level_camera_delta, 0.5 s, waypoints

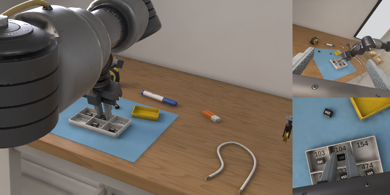R -67 511 1008, 15 92 35, 92 0 -38, 17. L -502 248 968, 93 7 36, 36 -31 -88, 110. Camera 536, 4 41 91, 99 -11 0

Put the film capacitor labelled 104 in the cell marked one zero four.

R500506500500500500515 L500500500
